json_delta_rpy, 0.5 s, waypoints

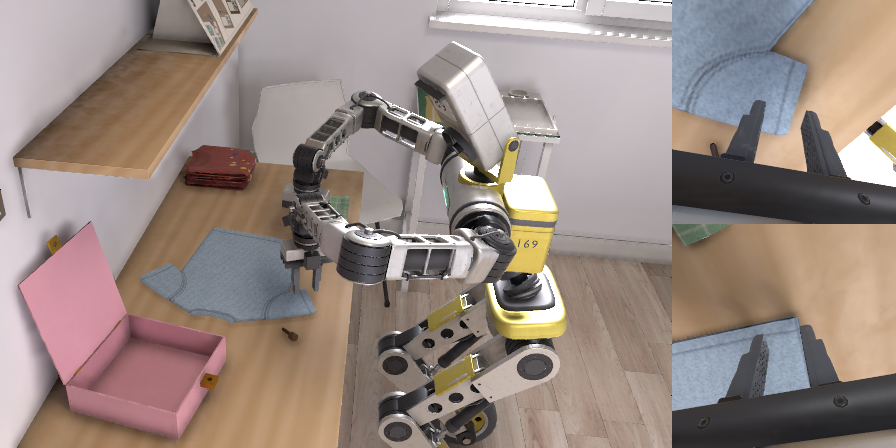R 435 -124 47, 0 0 -100, -98 18 0, 31. L 413 109 47, 0 0 -100, -93 -37 0, 36. Base. Camera 347 1376 1002, 1 -85 -53, -100 -4 6

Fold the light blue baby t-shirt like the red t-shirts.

{"right": {"position": {"x": -6.0, "y": 7.8, "z": -31.2}, "rotation": {"roll": 0.0, "pitch": 0.5, "yaw": 0.5}}, "left": {"position": {"x": 0.5, "y": 0.6, "z": -32.0}, "rotation": {"roll": -0.6, "pitch": 0.1, "yaw": -0.1}}}
